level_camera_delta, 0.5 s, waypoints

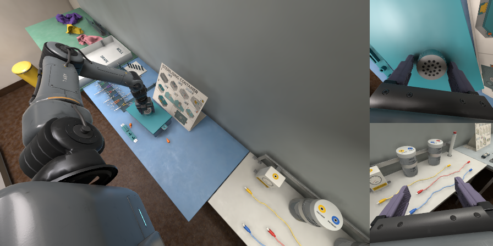R 275 648 -270, 94 35 4, 12 -21 -97, 94. L -257 815 498, 0 100 0, 98 0 18, 72. Base. Head 57 64. Camera 928, 0 90 45, 100 0 0

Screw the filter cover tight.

L500500500500379500500 B500500500 E500500
